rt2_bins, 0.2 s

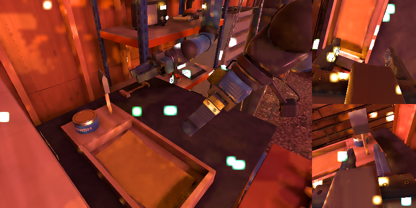R 575 -188 163, 94 -25 -22, -26 -97 0, 40. L 648 105 175, 29 -46 -84, -96 -14 -26, 94. Base. Camera 923 248 416, -59 -59 -56, -70 72 -2

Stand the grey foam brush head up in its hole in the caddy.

1 128 128 128 128 128 128 148 128 128 128 128 128 128 1 128 128 128
